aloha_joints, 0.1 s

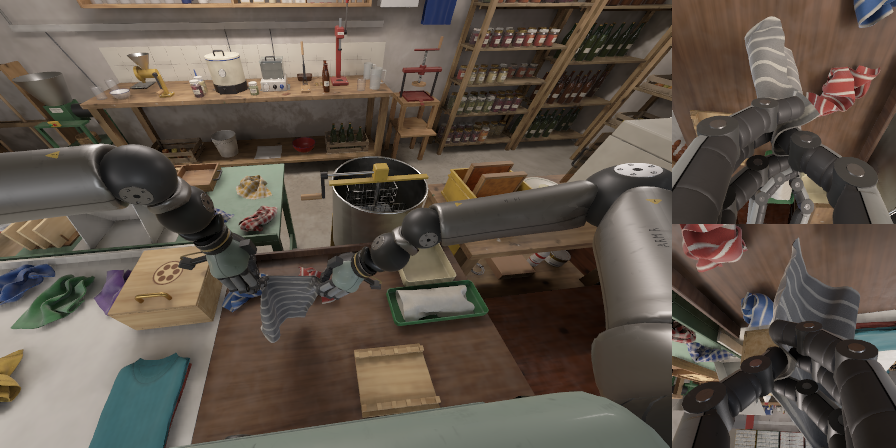R joints 92 45 -112 129 -32 -15 -7, 432 -4 238, 19 60 -77, -97 21 -8, 0, tips 0 -6 145, 23 -1 144, 0 11 148, -23 -3 144. L joints 111 49 -106 130 -70 13 -8, 417 150 312, 0 -20 -98, 100 0 0, 0, tips 0 3 145, 23 4 144, 0 -13 149, -23 1 144. Torso joints 853. Base. Camera 135 -8 780, 68 -8 -73, -11 -99 0
[1.941, 0.848, -1.847, 2.260, -1.214, 0.221, -0.138, 0.00, 0.000, 0.003, 0.145, 0.023, 0.004, 0.144, 0.000, -0.013, 0.149, -0.023, 0.001, 0.144, 1.610, 0.781, -1.961, 2.251, -0.564, -0.267, -0.120, 0.00, 0.000, -0.006, 0.145, 0.023, -0.001, 0.144, 0.000, 0.011, 0.148, -0.023, -0.003, 0.144, 0.853, 0.000, 0.000, 0.000]

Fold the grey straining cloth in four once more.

[1.925, 0.848, -1.857, 2.244, -1.208, 0.205, -0.159, 0.00, 0.000, -0.009, 0.140, 0.023, 0.004, 0.144, 0.000, 0.001, 0.144, -0.023, 0.001, 0.144, 1.692, 0.712, -1.945, 2.221, -0.708, -0.184, -0.033, 0.00, 0.000, 0.004, 0.140, 0.023, 0.000, 0.144, 0.000, 0.000, 0.144, -0.023, -0.003, 0.144, 0.853, 0.000, 0.000, 0.000]
